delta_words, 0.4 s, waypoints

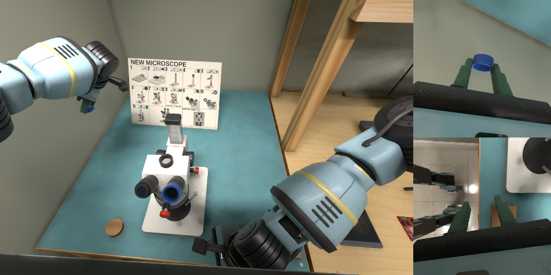R 10 561 107, -41 91 10, -14 -17 98, 46. L -414 406 531, -60 80 7, 4 12 -99, 36. Base. Head 3 47. Camera 648, 0 73 68, 100 0 0

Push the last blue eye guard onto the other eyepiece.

R right 0 L right 0 tipaway 0 close 8 B492493500
